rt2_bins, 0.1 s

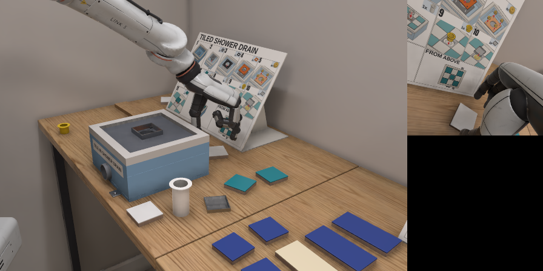R 484 -538 58, 1 -1 -100, 17 -98 1, 48, tips 21 19 177, 21 114 178, 9 62 105, -14 58 93, -30 55 84. Base. Camera -486 -464 492, 91 -4 -41, -3 -100 1

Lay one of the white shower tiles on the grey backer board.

0 127 129 124 128 128 128 165 128 128 128 128 128 128 128 128 128 128 128 128 128 128 128 128 128 128
